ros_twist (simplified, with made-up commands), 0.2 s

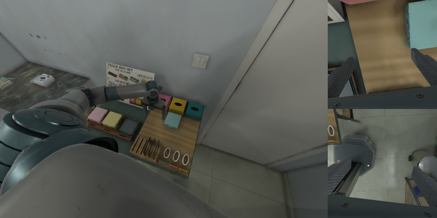R 352 -329 551, 0 0 -100, 0 -100 0, 128. L 494 341 101, -1 0 -100, 19 -98 0, 118. Base. Camera 117 38 837, 50 30 -81, 52 -86 0

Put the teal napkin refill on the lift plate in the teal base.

right_twist: {linear: {x: 0.000, y: 0.000, z: 0.000}, angular: {x: 0.00, y: 0.00, z: 0.00}}
right_gripper: {position: 0.128}
left_twist: {linear: {x: 0.123, y: -0.205, z: -0.011}, angular: {x: 0.02, y: -0.02, z: 0.00}}
left_gripper: {position: 0.118}
cmd_vel: {linear: {x: 0.000, y: 0.000}, angular: {z: 0.00}}
